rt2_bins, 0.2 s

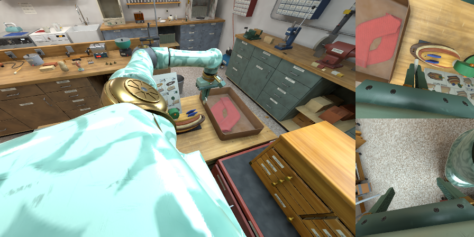R 16 -340 735, -37 -26 -89, 9 94 -31, 110. L 394 520 1058, 0 0 -100, -100 5 1, 5. Base. Head 69 48. Camera 63 74 1483, 24 62 -75, 93 -36 0

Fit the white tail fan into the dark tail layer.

0 128 128 128 128 128 128 0 128 128 128 128 128 128 255 130 129 124 128 128
